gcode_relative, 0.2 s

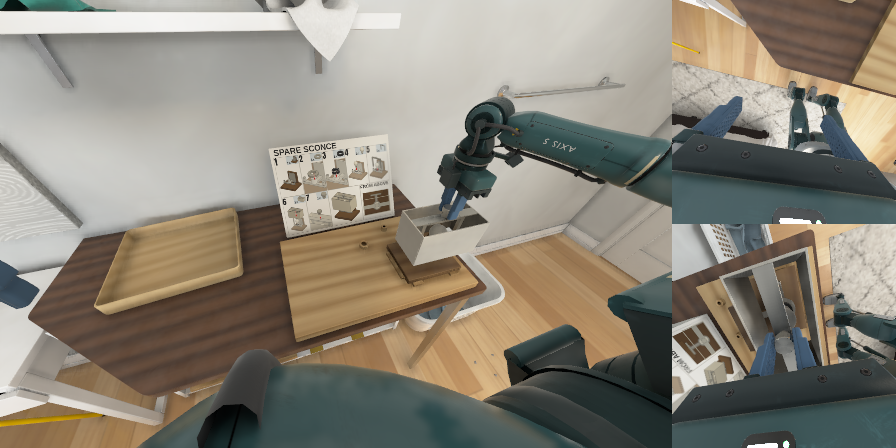R 421 -411 234, 0 0 -100, -100 8 0, 24. L 311 292 379, 0 0 -100, 0 -100 0, 110. Base. Camera 108 -26 574, 70 -23 -68, -31 -95 0

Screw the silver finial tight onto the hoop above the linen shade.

T1 G91 G1 X0.4 Y0.4 Z-0.1 A0.0 B0.0 C-23.5 S14.0
